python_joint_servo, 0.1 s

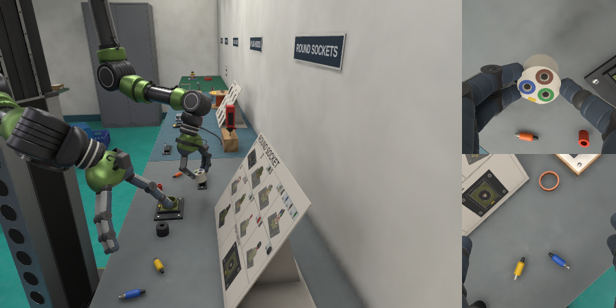R joints 26 -13 105 51 -72 62, 490 -308 200, 55 -12 -83, -30 -95 -6, 126, tips 0 -75 146, 12 74 147, -12 74 147. L joints -13 1 84 23 -93 70, 447 129 104, 15 23 -96, -52 -81 -27, 32, tips 0 27 144, 12 -23 146, -12 -23 146. Torso joints 841. Base. Camera 777 -728 531, -23 90 -37, 97 24 0
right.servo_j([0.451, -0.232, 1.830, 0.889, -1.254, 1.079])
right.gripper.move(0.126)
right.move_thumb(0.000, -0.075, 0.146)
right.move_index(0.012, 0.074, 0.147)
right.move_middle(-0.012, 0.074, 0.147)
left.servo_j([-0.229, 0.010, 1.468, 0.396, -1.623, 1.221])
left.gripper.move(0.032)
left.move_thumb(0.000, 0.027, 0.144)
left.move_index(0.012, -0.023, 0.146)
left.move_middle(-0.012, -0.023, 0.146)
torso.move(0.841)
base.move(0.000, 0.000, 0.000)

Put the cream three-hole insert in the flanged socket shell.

left.servo_j([-0.271, -0.009, 1.494, 0.433, -1.522, 1.467])
left.gripper.move(0.017)
left.move_thumb(0.000, 0.007, 0.138)
left.move_index(0.012, -0.007, 0.141)
left.move_middle(-0.012, -0.007, 0.141)
